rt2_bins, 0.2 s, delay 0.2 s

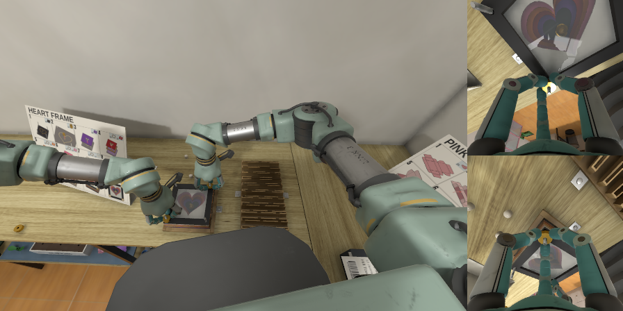R 478 6 68, 0 1 -100, -100 9 0, 18, tips 0 -16 146, 14 8 146, -16 10 147. L 391 158 66, 2 -1 -100, -28 -96 0, 14, tips 0 17 147, 6 -1 140, -15 -16 148. Base. Camera 106 -13 667, 63 -11 -77, -17 -98 0

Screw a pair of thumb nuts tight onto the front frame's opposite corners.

0 128 127 129 128 128 43 249 128 128 128 128 128 128 128 128 128 127 127 128 127 129 38 255 128 127 128 127 129 127 127 128 129 128 128 128
